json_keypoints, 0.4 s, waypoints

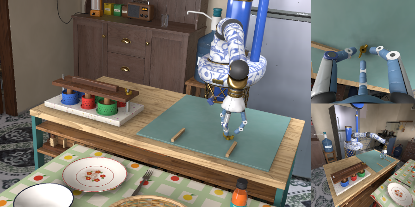R 662 228 50, 0 -1 -100, -99 14 0, 38, tips 0 -27 146, 23 13 147, -23 13 147. Base. Camera 2033 528 698, -84 -39 -38, -44 90 6
{"arm": {"points": [662.3, 229.3, 169.8, 690.8, 224.5, 49.8, 633.4, 232.5, 49.8], "thumb": [0.0, -27.0, 146.3], "index": [23.4, 13.3, 146.6], "middle": [-23.5, 13.3, 146.6]}, "base": [0.0, 0.0, 0.000]}

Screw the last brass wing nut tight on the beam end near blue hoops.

{"arm": {"points": [661.8, 228.1, 141.0, 689.6, 224.4, 20.8, 632.1, 232.1, 21.2], "index": [23.5, 13.2, 146.6], "middle": [-23.6, 13.3, 146.6]}}
